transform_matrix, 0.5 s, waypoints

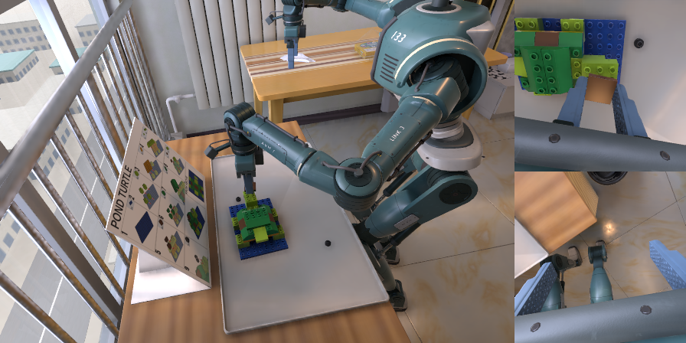R 420 -220 255, 0 0 -100, 0 -100 0, 110. L 480 324 116, 0 0 -100, 22 -98 0, 31. Base. Camera 286 943 700, 20 -74 -64, -98 -19 -8
right matrix: 1.000 0.000 0.000 0.420 0.000 -1.000 0.001 -0.220 0.000 -0.001 -1.000 0.255; gripper: 0.110
left matrix: 0.976 0.217 -0.003 0.480 0.217 -0.976 -0.003 0.324 -0.004 0.002 -1.000 0.116; gripper: 0.031
base: 0.000 0.000 0.000

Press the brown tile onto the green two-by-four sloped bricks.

right matrix: 1.000 0.000 0.000 0.420 0.000 -1.000 0.000 -0.220 0.000 0.000 -1.000 0.255
left matrix: 0.914 0.406 -0.001 0.455 0.406 -0.914 0.004 0.390 0.000 -0.004 -1.000 0.102; gripper: 0.000
